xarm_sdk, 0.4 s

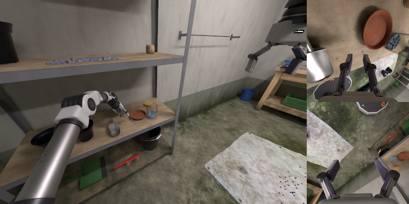R 564 -248 531, 0 0 -100, 0 100 0, 96. L 740 425 86, 28 -33 -90, 57 -70 43, 30. Camera 143 24 617, 83 23 -50, 26 -97 0
right.set_servo_cartesian([564.0, -247.9, 531.0, -180.0, -0.1, 180.0])
right.set_gripper_position(850)
left.set_servo_cartesian([740.4, 425.1, 86.1, 154.5, -0.2, 39.4])
left.set_gripper_position(269)

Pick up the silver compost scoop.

right.set_servo_cartesian([563.5, -247.3, 531.4, -180.0, -0.1, 180.0])
left.set_servo_cartesian([714.7, 499.8, 89.1, 150.6, -1.7, 42.7])
left.set_gripper_position(280)
